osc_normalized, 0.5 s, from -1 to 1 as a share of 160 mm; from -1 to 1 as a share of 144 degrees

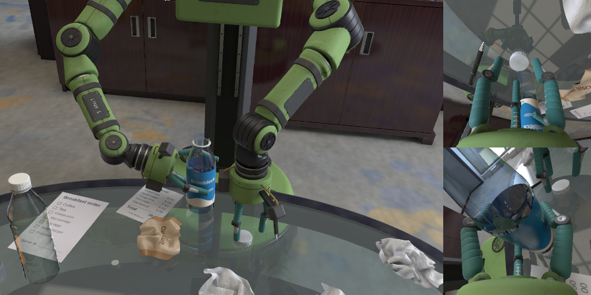R 443 5 72, 1 97 -26, 100 -1 0, 85. L 550 98 40, 0 0 -100, 89 -45 0, 56. Camera 1234 90 666, -84 -6 -54, -11 99 5

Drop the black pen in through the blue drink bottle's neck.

[0.000, -0.001, 0.000, 0.000, 0.000, 0.000, -0.55, -0.370, 0.339, 0.093, 0.000, 0.000, 0.000, 0.13]
